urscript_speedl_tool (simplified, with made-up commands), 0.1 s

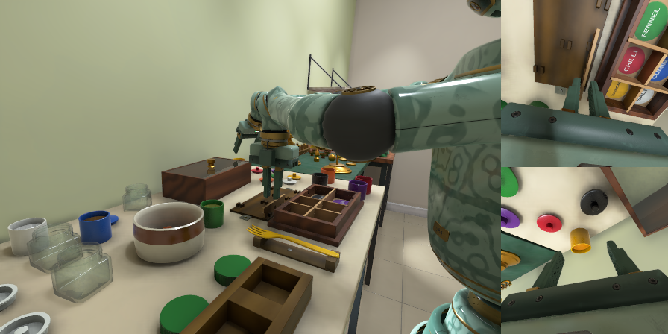R -16 158 999, -29 83 47, -85 1 -53, 73. L 59 205 609, 0 100 0, 86 0 -51, 15. Base. Camera 265, 1 22 97, 100 -3 0

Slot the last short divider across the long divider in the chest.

right: speedl(in_tool([-0.145, -0.039, 0.164, 0.10, -0.28, 0.16]), a=5)
right: rq_move(87)
left: speedl(in_tool([0.000, 0.000, 0.000, 0.00, 0.00, 0.00]), a=5)
left: rq_move(219)
set_base([0.000, 0.000, 0.00])
